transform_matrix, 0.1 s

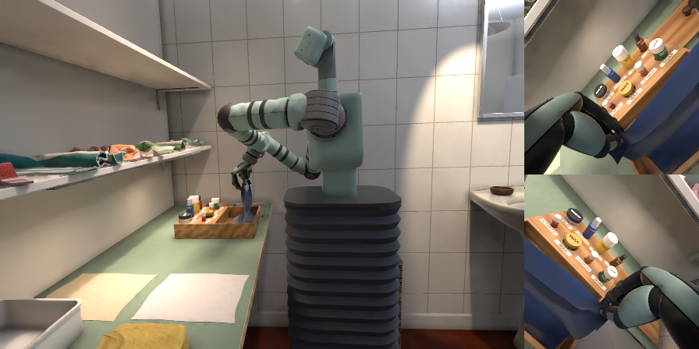R 371 -351 208, -9 0 -100, 99 5 -9, 0, tips 14 38 103, 18 47 105, 4 44 104. L 357 -163 202, -9 0 -100, -99 -5 9, 0, tips 12 -35 103, 18 -45 105, 3 -44 104. Base. Camera 77 1150 438, 14 -98 -14, -99 -14 -4
right matrix: -0.053 0.994 -0.091 0.371 0.999 0.053 -0.004 -0.351 0.001 -0.091 -0.996 0.208; gripper: 0.000; thumb: 0.014 0.038 0.103; index: 0.018 0.047 0.105; middle: 0.004 0.044 0.104
left matrix: 0.049 -0.994 -0.095 0.357 -0.999 -0.049 -0.001 -0.163 -0.004 0.094 -0.996 0.202; gripper: 0.000; thumb: 0.012 -0.035 0.103; index: 0.018 -0.045 0.105; middle: 0.003 -0.044 0.104
base: 0.000 0.000 0.000

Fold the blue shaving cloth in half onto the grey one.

right matrix: -0.053 0.995 -0.081 0.381 0.999 0.052 -0.006 -0.351 -0.002 -0.081 -0.997 0.197; thumb: 0.017 0.064 0.087; index: 0.016 0.026 0.095; middle: 0.004 0.036 0.099
left matrix: 0.048 -0.995 -0.082 0.367 -0.999 -0.049 -0.001 -0.163 -0.003 0.082 -0.997 0.191; thumb: 0.017 -0.062 0.088; index: 0.016 -0.024 0.094; middle: 0.004 -0.035 0.099
